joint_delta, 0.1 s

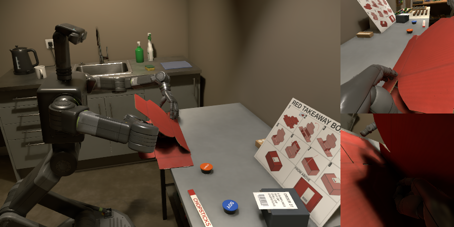R joints 87 32 -109 128 12 -70 94, 431 -10 839, 29 14 -95, 87 38 32, 0, tips 32 78 94, 29 110 121, 5 40 64, -10 38 59, -22 37 54. L joints 65 46 -52 88 104 -76 -10, 486 157 906, -39 -29 -87, -61 79 2, 96, tips 15 12 123, 23 -104 125, 4 -103 126, -13 -107 122, -28 -105 102. Torso joints 239. Base. Camera 259 -1242 1530, 17 90 -40, 98 -20 -3

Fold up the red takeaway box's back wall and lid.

R501494499492521500495500t500500500i499492503m500499500r499500500l500500500 L505471513417564460516500t500500501i501504501m500501501r500501500l500500500 B500500500
